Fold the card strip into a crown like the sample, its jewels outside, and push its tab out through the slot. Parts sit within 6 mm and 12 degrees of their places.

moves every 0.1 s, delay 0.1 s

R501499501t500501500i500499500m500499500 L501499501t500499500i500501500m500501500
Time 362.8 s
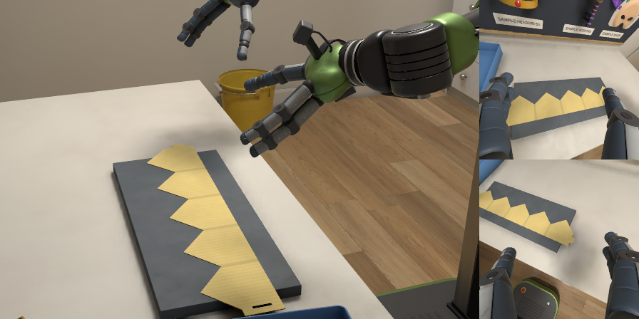C527 R492599574457578454428501569126t500425646i512574647m488574647e587555634 L510593478414551508500483599126t500575645i512426647m488426647e618553516

R500499503499501498500t500509500i500491500m500491500 L502499501502499498500t500491500i500509500m500509500
R499499508498504496500t500512500i500488500m500488500 L502499501505497496500t500488500i500512500m500512500
R497500514496507492500t500511500i500489500m500489500 L503499502510494493500t500489500i500511500m500511500
R495501519494509490500t500510499i500490499m500490499 L504499502513492490500t500489500i500511500m500511500
R494501521493511488500t500511500i500489500m500489500 L505499502516491488500t500489500i500511500m500511500
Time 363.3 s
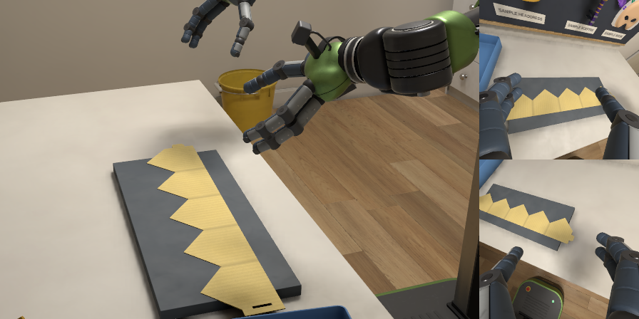C527 R491599577459579454431507572107t500437646i512561647m488561647e587555634 L510593478417555509494476597108t500563646i512438647m488438647e618553516

R494501522492512487500t500511500i500489500m500489500 L505499502517490487500t500489500i500511500m500511500
R494502522492512486500t500512500i500488500m500488500 L505501502517490487500t500489500i500511500m500511500
R494503522492512486500t500511500i500489500m500489500 L504501502517490487500t500489500i500511500m500511500
R494503521493512487500t500511500i500489500m500489500 L504501502517490487500t500489500i500511500m500511500
R495503521493512487500t500511500i500488500m500488500 L504501502517490487500t500489500i500511500m500511500
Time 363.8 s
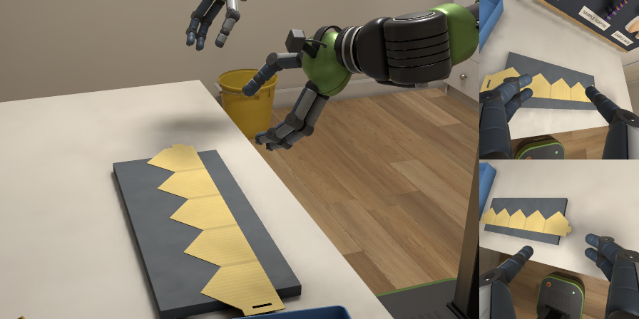C527 R489600586467581451448528581074t500454646i512545647m488545647e584554636 L512594479428568513474456586075t500547646i512454647m488454647e618553517

R495504520493512487500t500512500i500488500m500488500 L505502502517490487500t500489500i500512500m500512500
R495505520493512486500t500512500i500488500m500488500 L505503502517490487500t500488500i500512500m500512500
R495506520493511486500t500512500i500488500m500488500 L504503501517490487500t500488500i500512500m500512500
R495505519492511487500t500512500i500488500m500488500 L504503501516490487500t500487500i500513500m500513500
R495506519492512487500t500509498i500493499m500493499 L504504501516490487500t500495499i500504499m500504499
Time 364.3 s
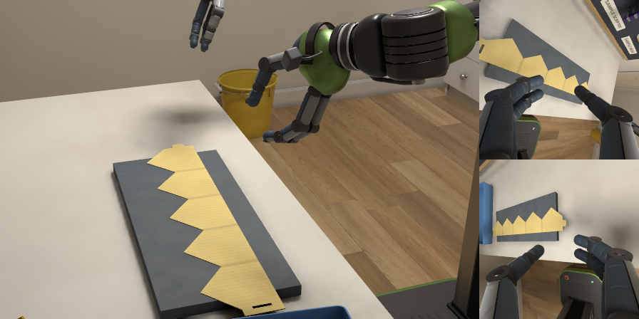C527 R486602594475581447470545584040t500471646i512528647m488528647e581554637 L514595479440577522452444568042t500530646i512471647m488471647e617552516

R495507518493512487500t500504500i500496500m500496500 L504505501517489487500t500485495i500512497m500512497
R496507518493512486500t500508497i500494498m500494498 L504505501517489487500t500496499i500503499m500503499
R496507516493512487500t500515494i500487496m500487496 L504505501517490487500t500487496i500510498m500510498
R496507515493512487500t500504499i500496499m500496499 L503505501517490487500t500504502i500498501m500498501
R496508515493512487500t500495502i500503501m500503501 L503505500517490487500t500495499i500504499m500504499
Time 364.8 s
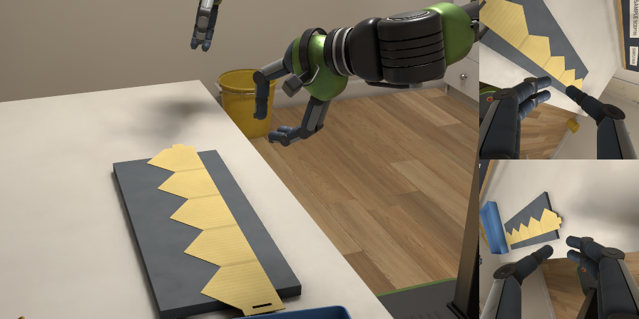C527 R484605602481579442496558581013t500486642i512516644m488516644e578553639 L515598480451581533432441544017t500516643i512482645m488482645e616552514

R497508512493511488500t500491504 L503505500515491488500t500507503i500496502m500496502
R498507510494509489500 L503505500513492490500
R500505506496506493500i500502501m500502501 L502503501509494493500
R501502503498503496500 Li500499500m500499500
L501500500
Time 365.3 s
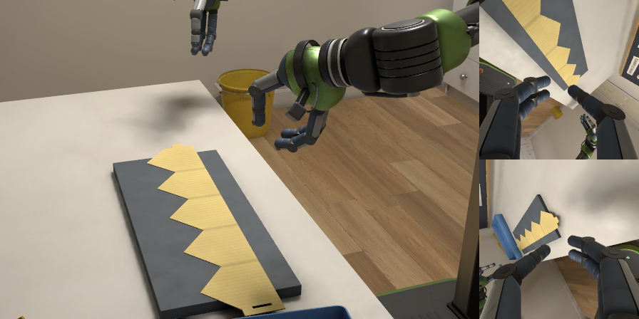C527 R483609606486577437516564575026t500478645i512521646m488521646e576553641 L516600480459580544419446523026t500522646i512479647m488479647e614551512

hold
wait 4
R501499501 L502499501
hold
hold
hold
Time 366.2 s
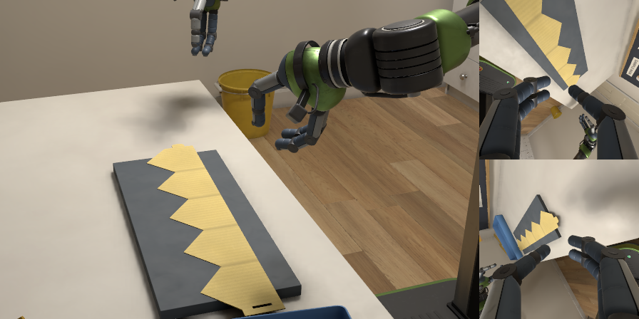C527 R483609606486577437517564575026t500478645i512521647m488521647e576553641 L516600480459580544419446523026t500522646i512479646m488479646e614551512

hold
B502504500
B508515500
R501499499 B516530500
B522541500
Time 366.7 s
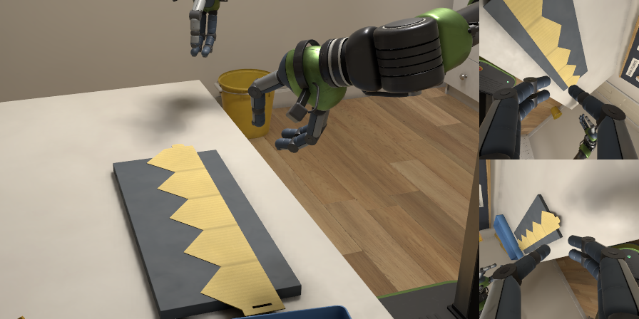C527 R482609603486576437517565574026t500478645i512521647m488521647e575553638 L516599477459580543419446523026t500522646i512479646m488479646e614551510

B524546500
L500502494 B523545501
B519537501
B512524500
B505509499
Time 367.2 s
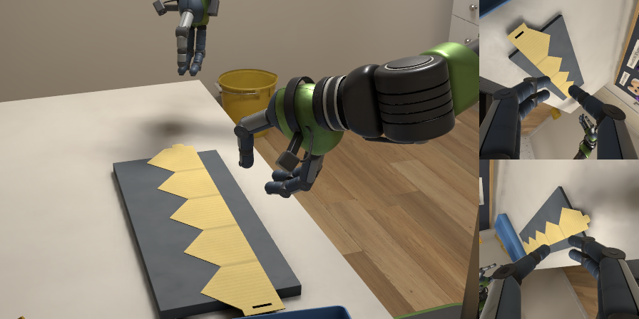C527 R478609574486577438517564575026t500478645i512521647m488521647e572553613 L512601448459580545419446522026t500522646i512479646m488479646e610551485

hold
hold
hold
hold
hold
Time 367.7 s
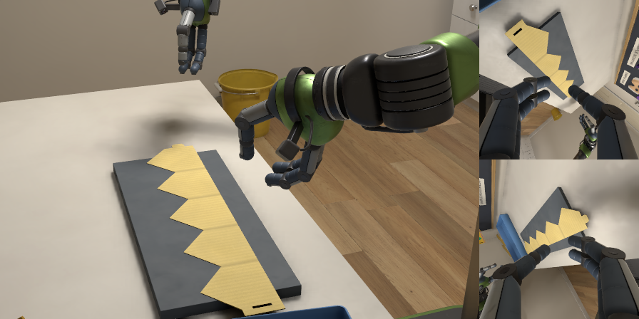C527 R479609578486576437517565574026t500478645i512521647m488521647e571553611 L512599452459580544419446523026t500522646i512479646m488479646e610551483

hold
hold
hold
hold
hold
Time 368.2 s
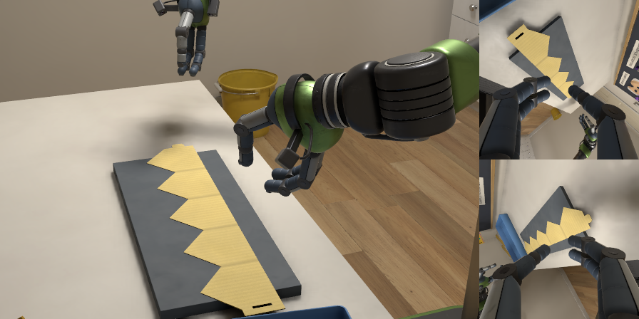C527 R478609575486577437517564575026t500478645i512521647m488521647e571553610 L512600450459580544419446523026t500522646i512479646m488479646e609551482

hold
hold
R501502499 L501502499
R501507500e499508500 L501508500e499508499
R502516501e499517500 L502516501e499517499
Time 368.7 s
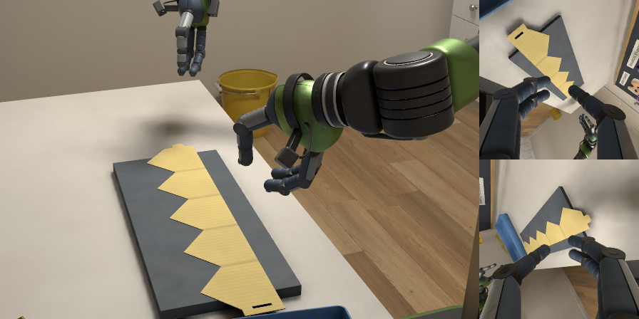C527 R478609576486577437517564575026t500478645i512521647m488521647e571553611 L512600450459580544419446523026t500522646i512479646m488479646e609551482

R501525501e499524500 L501525501e499524499
R501532501e497526500 L501531501e498526499
R500530500e497526500 L501530500e498526499
R501528500e498526500 L501528500e499526499
R501525500e499526500 L501525500e499526499
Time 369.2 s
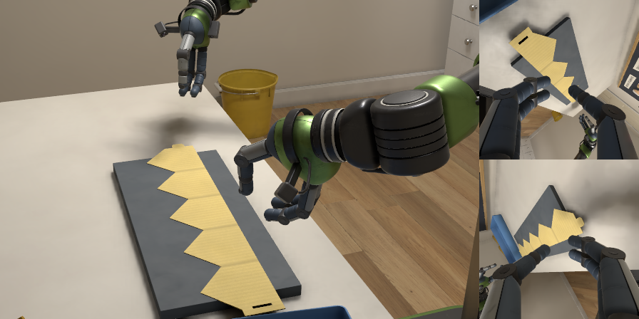C527 R478621576486577437517564575026t500478645i512521647m488521647e571562611 L512612450459580544419446523026t500522646i512479646m488479646e609560482

R502525500e499526500 L501525501e499526499
R501524501e499526500 L501524501e499526499
R501523501e499526500 L501523501e499526500
R501519501e501526500 L501519500e500526500
R501512500e501519500 L501512500e500518500
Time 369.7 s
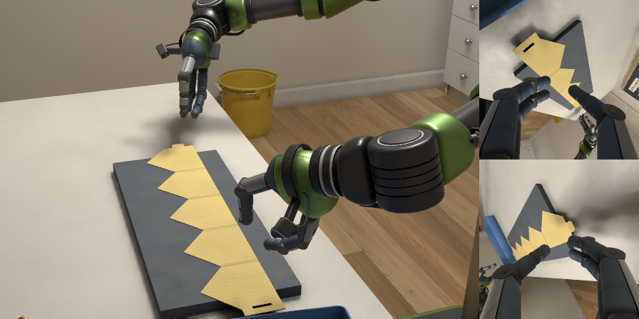C527 R478631576486577437517564575026t500478645i512521647m488521647e571573611 L512623450459580544419446523026t500522646i512479646m488479646e609571482

hold
hold
hold
R500516498
R498530495
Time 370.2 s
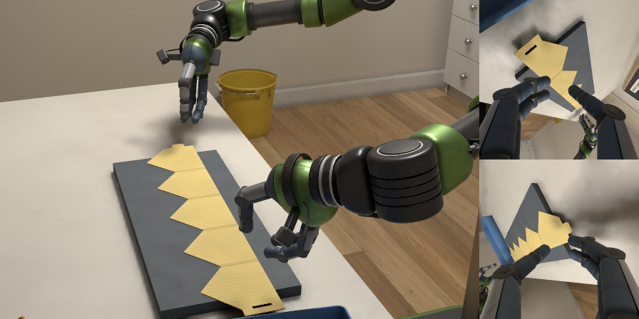C527 R479634576486577437517564575026t500478645i512521647m488521647e571578611 L512625450459580544419446523026t500522646i512479646m488479646e609576482

R498536493
R498530493
R499520492
R499511489
R498505485
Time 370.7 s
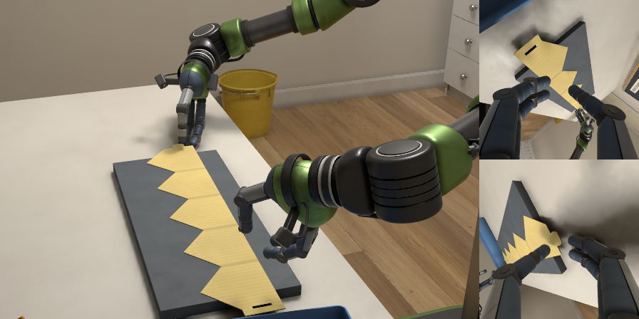C527 R477646573486576437517564575026t500478645i512521647m488521647e565576611 L512625450459580544419446523026t500522646i512479646m488479646e609576482

R497501482
R497500481
R497499483
R498499489
hold
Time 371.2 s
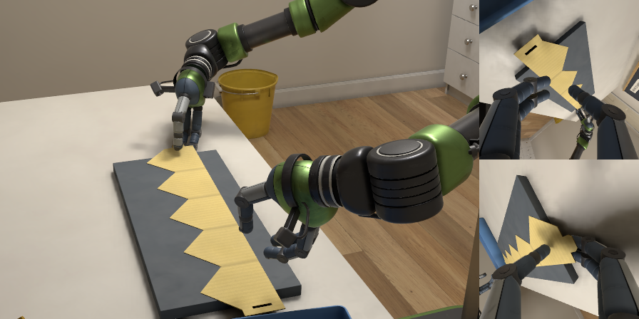C527 R476647565486577437517564575026t500478645i512521647m488521647e563575609 L512625450459580544419446523026t500522646i512479646m488479646e609576482

hold
hold
Rt500504500i500496500m500496500
Rt500505500i500495500m500495500
R501499500i500495500m500495500
R501498500499500501500t500505500i500495500m500495500
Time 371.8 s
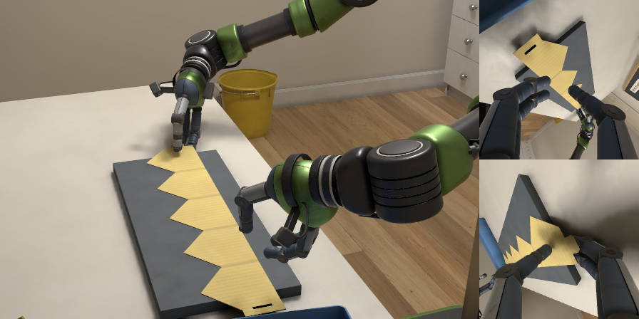C527 R476647565486577437517564575020t500482645i512518647m488518647e563575609 L512625450459580544419446523026t500522646i512479646m488479646e609576482

R501497500499500502500t500505500i500495500m500495500
R501495501499500502500t500505500i500495500m500495500
R500493502499500502500t500505500i500495500m500495500
R500491503499500501500t500505500i500495500m500495500
R498487506499499499500t500505500i500494500m500494500
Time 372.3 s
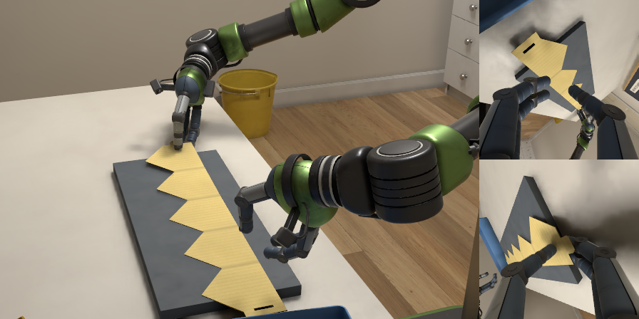C527 R475645565484575436515566574007t500488645i512512647m488512647e564576609 L512625450459580544419446523026t500522646i512479646m488479646e609576482

R496483509499499498500t500499500i500494500m500499500
R491480511498499495500t500502499i500498499m500497499
R489480512496499492500t500507496i500496497m500495497
R488482514493499490500t500512494i500494496m500491496
R488486515492500488500t500512494i500493496
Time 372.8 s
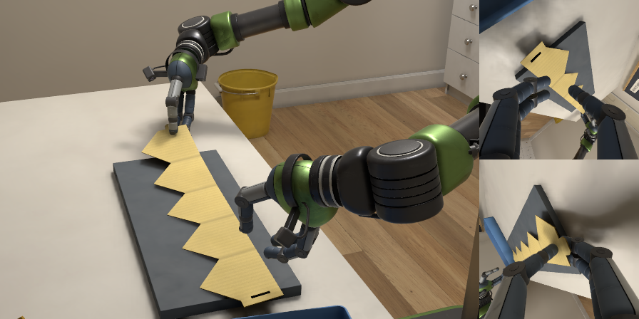C527 R472638568490574434519567572000t500491644i512508646m488509646e562575610 L512625450459580544419446523026t500522646i512479646m488479646e609576482

R489490516495501489500t500508497
R490493516498501491500i500493497
R494496512501500494500
R498498506501500497500m500492497
hold
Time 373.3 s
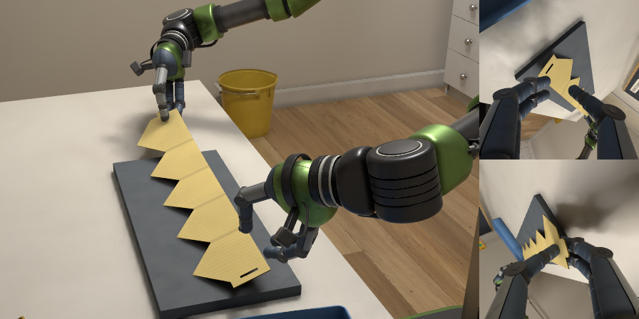C527 R468635575499571430528568568000t500493644i512508646m488508646e552570614 L512625450459580544419446523026t500522646i512479646m488479646e609576482

hold
L506514499
L510529499499500501500
L510535501
L506529503
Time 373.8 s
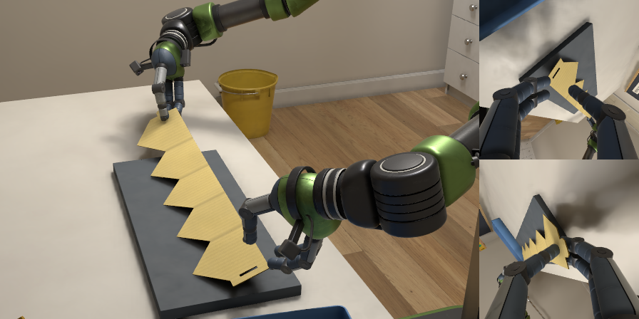C527 R468635575499571430529567568000t500493644i512508646m488507646e551570614 L514631450459580544419446523026t500522646i512479646m488479646e610576482

L500520505
L495513507
L490509509
L487506510
L485505510
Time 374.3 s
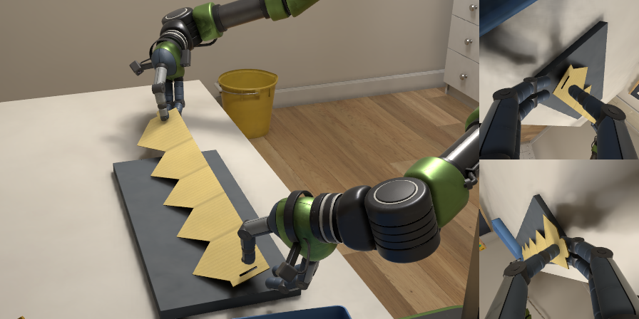C527 R468635575499571430529567568000t500493644i512508646m488507646e551570614 L512639452458580543419446523026t500522646i512479646m488479646e608576481

L486504509
L491502506
hold
hold
hold
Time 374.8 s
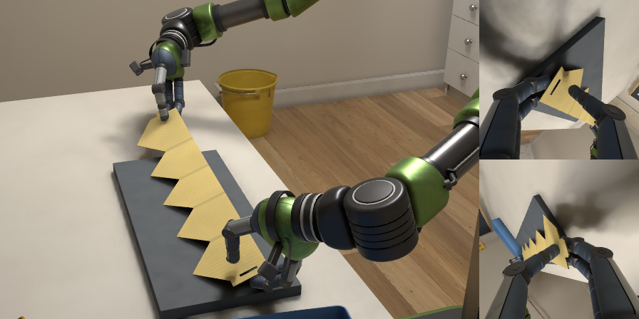C527 R468635575499571430529567568000t500493644i512508646m488507646e551570614 L508640455458580543419446523026t500522646i512479646m488479646e606575481

R501498500 L501499500t500495500i500504500m500504500
L500498500t500494500
R500497500 L500497500499500501500i500504500m500504500
R500496499501499501500 L500496500t500494500i500505500m500505500
R499493498502499502500 L499493500497501502500t500494500
R499490497502498504500 L498490500495502503500t500494500i500505500m500505500
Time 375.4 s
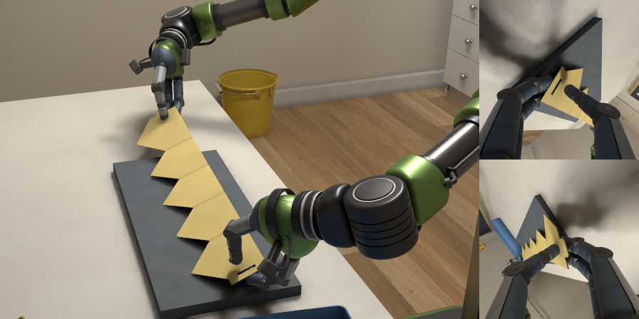C527 R468634574499572430528567569000t500493644i512508646m488507646e551570614 L507639455458580542420445524014t500515646i512484646m488484646e606575481

R498486495503497505500 L497485500493503506500t500494500i500505500m500505500
R498481493504496507500 L496480501491504508500t500494500i500505500m500505500
R499477489506495510500 L495474503488505511500t500494500i500505500m500505500
R500474487507494513500 L494470505485506513500t500498500i500505500m500505500
R502474485507493514500 L495468507484507515500t500497498i500502499m500502499
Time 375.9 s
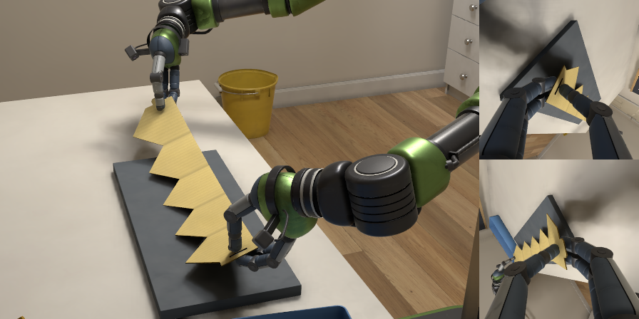C527 R467627572495576435518565574000t500493644i512508646m488507646e554572612 L505632455451580534427441535001t500508646i512490647m488490647e608576484

R504475484506493515500 L497469509483507516500t500493496i500504498m500505498
R507477483506493515500 L499471511483507515500t500488493i500506496m500507496
R509478482507494516500 L501473513483508515500t500488494i500508496m500508496
R511480481507494516500 L502475515483508514500m500508496
R514481481508494516500 L503476517483509513500t500491496i500508497
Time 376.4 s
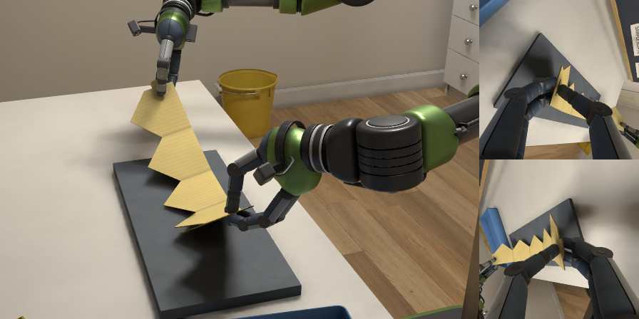C527 R468617565484580442496558581000t500493644i512508646m488507646e562575608 L503619459437575520446439558000t500505644i512491646m488491646e615578491

R516482480508494516500 L504478520482509512500
R517484479509494516500 L505480523481509511500
R518486478510494516500 L505481526480508509500
R519487477512494515500i500492497m500493497 L504482528479507507500
R518488476514496514500 L502484529478506504500
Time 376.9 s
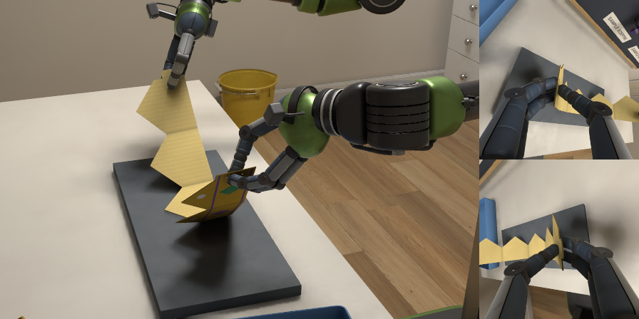C527 R474610556469582451476543587000t500493644i512508646m488506646e572578606 L505610468427568509464451579000t500505644i512491646m488492646e622580497

R517489476515497512500 L500486530478505500500
R515491476516498510500 L497488530478503497500
R513491476517499508500 L495490529478501495500
R510493479515500507500 L493491526481501495500
R507494483513500505500 L494493522484500496500
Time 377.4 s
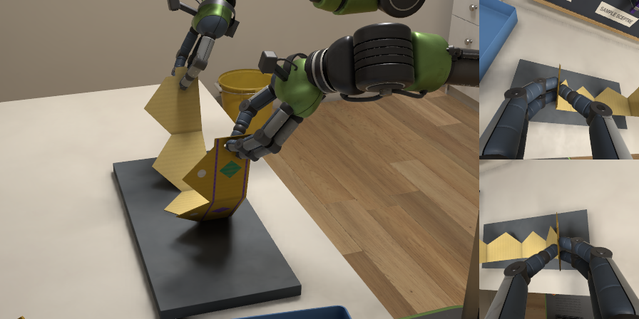C527 R481606546457585470468517593000t500492644i512507646m488506646e580579603 L504605480429569489468481593000t500506644i512492646m488492646e628580502

R505497490 L497495514490500497500
L499497507
R502499499
hold
hold
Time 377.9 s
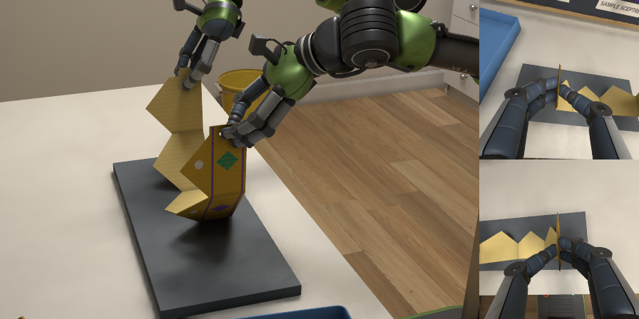C527 R482605542454586478468507594000t500492644i512507646m488506646e580579602 L502603484431570481467493594000t500506644i512492646m488492646e628580502

R501500499500500502500t500504498i500497498m500496498 L501500501500500501500t500495498i500504498m500504498
R502500499500500503500t500501500i500499500m500499500 L501501502499500502500t500501500i500501500m500501500
R503501498499500507500t500498500i500502500m500502500 L501502504497500505500t500502500i500498500m500498500
R504501496498501512500t500497500i500503500m500503500 L501502506495500509500t500503500i500497500m500497500
R506503494497501517500t500496500i500504500m500504500 L500504508493500513500t500503500i500496500m500496500
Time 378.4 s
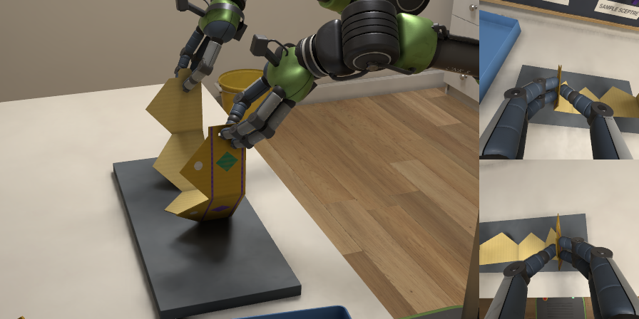C527 R482606542450584477467506594000t500491645i512508646m488508646e581579602 L502604485429567480468494594000t500508645i512491646m488490646e629580502

R507504493496501521500t500494500i500506500m500507500 L500504509492499515500t500507500i500494500m500494500
R507505494496501523500i500506501 L500505509491499516500t500507500m500494500
R506505494496501523500t500496501 L500505508490500517500i500497501m500497501
R505505495496501523500 L500506507490500517500t500504501
R504505496496500523500 L500507506491501517500i500499501
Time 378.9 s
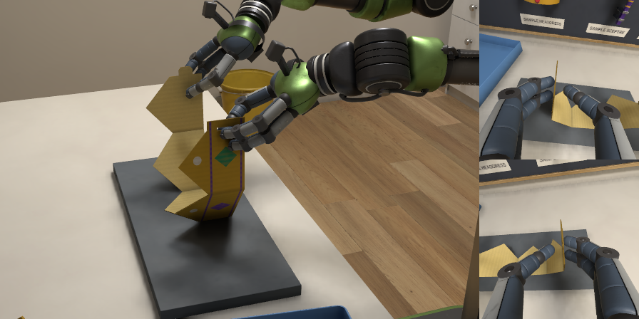C527 R484607539427563474468501595013t500484645i512515646m488515646e594580607 L501605488416547472468499595014t500515645i512485646m488484646e638580504

R504505497496500523500t500499500i500501500 L500506505491501517500
R504505497496500523500 L501506504491501517500
R504505497496500523500 L501506504490501517500
R504506497496499523500m500501501 L501506504490501517500
R504506497496499523500 L500506504490501518500
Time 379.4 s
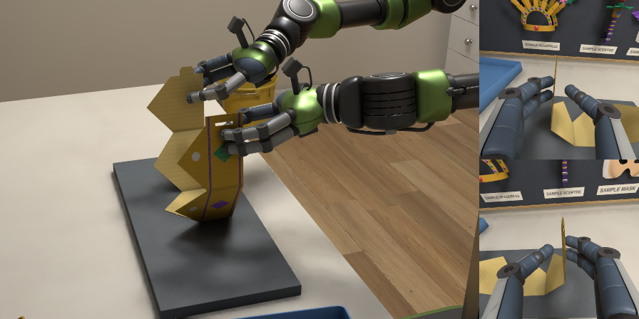C527 R484609537410534471468496595015t500483645i512516647m488515646e603580612 L501608490407520469469504595016t500517646i512484647m488484647e642580505

R504506498496498523500 L500506504490501518500
R503506498496498523500 L500506504490501518500
R503505498496498524500 L500506504490501517500
R502505498496498524500 L500505504491501517500
R502504498496498524500 L500505503491502517500
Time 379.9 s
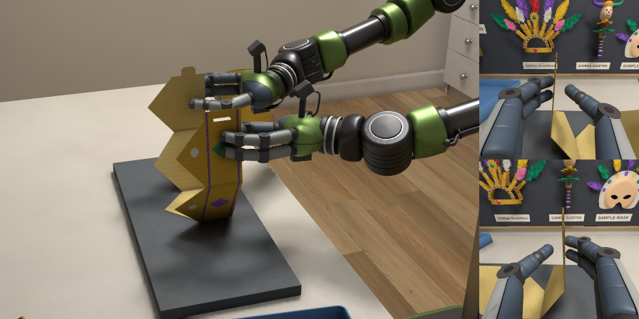C527 R486611535405501467467491594016t500483645i512516647m488516647e603580612 L500610492405492470469509595016t500517646i512484647m488484647e638580504

R501504499496498524500 L500505503490502517500
R501504499496498524500 L500505502490502517500
R501504499496498523500 L500505502490502517500
R501503499496498523500 L500505502491502517500
R501503499496498520500 L499505502492502515500
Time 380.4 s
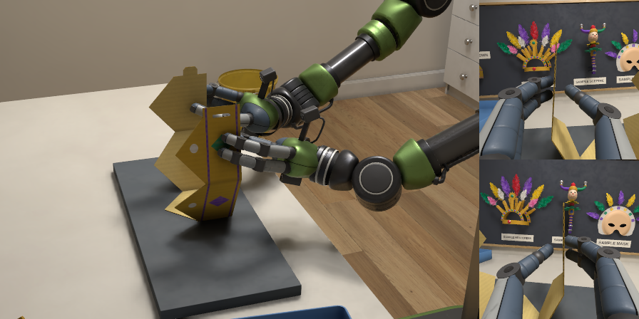C527 R486613534412467465468485594016t500483645i512516647m488516647e593580607 L500612493410465476469515594016t500517646i512484647m488484647e627580502

R501502499497498517500 L500504502493502512500
L500502501495501508500
R501500500499499505500 L501500501
hold
hold
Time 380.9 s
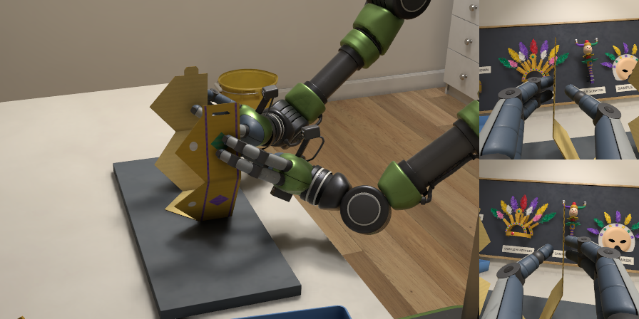C527 R486613534421451465469483594016t500483645i512516647m488516647e582579600 L500614494415451481469518593016t500517646i512484647m488484647e615579500

hold
hold
hold
R501499500501500500500t500505500i500495500m500494500 Lt500494500i500506500m500505500
R501499500
R501499500502500501500t500505500i500495500m500494499 Lt500494500m500506500
